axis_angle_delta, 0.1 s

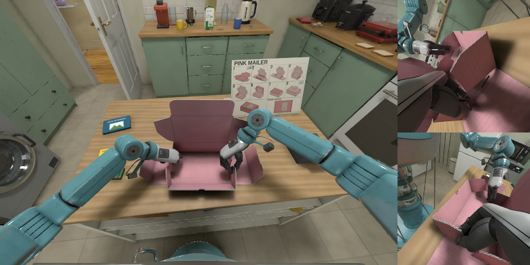R 405 -130 861, -31 -19 -93, 0 98 -20, 0, tips 15 39 124, 21 50 126, 5 52 124. L 467 112 825, 39 0 -92, 0 100 0, 0, tips 15 -41 124, 21 -52 126, 5 -53 124. Base. Head 0 49. Camera 139 0 1379, 66 0 -75, 0 -100 0

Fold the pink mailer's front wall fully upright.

right position: 1.6 0.0 -2.2; rotation: -0.09 -0.98 0.20 5.5; thumb: 0.4 3.2 -1.6; index: -0.2 -2.3 -1.1; middle: 0.0 -0.8 -0.4
left position: -0.1 0.0 -0.4; rotation: 0.44 0.89 -0.11 0.8; gripper: 0.1; thumb: 0.9 -3.4 -1.8; index: -0.3 2.6 -1.4; middle: 0.0 0.7 -0.3
base: 0.0 0.0 0.0
